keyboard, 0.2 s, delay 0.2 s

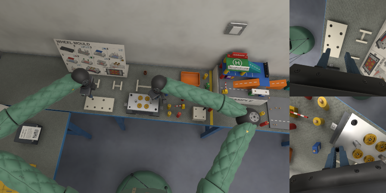R 76 1148 428, 0 100 0, -81 0 -59, 11. L -318 1076 429, 1 100 0, 10 0 99, 42. Base. Camera 1248, 0 94 35, 100 0 0

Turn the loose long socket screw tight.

R> e24 x11
